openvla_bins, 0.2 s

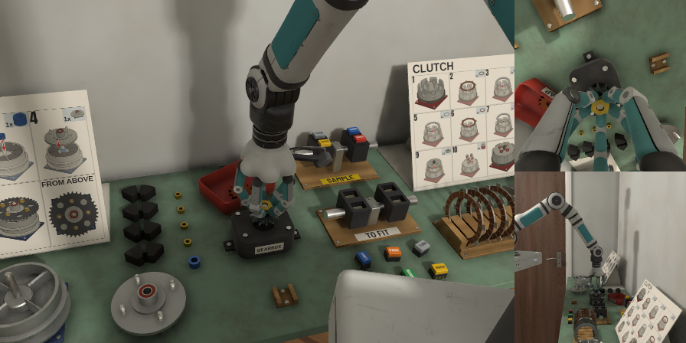R 15 64 845, -4 80 60, -85 29 -43, 23, tips 0 -19 147, 17 -6 146, 11 15 146, -11 17 146, -19 -7 146. Base. Camera 664, 4 -79 -61

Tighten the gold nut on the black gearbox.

128 128 128 125 192 176 13 128 128 128 128 128 128 128 128 128 128 128 128 128 128 128 128 128 128
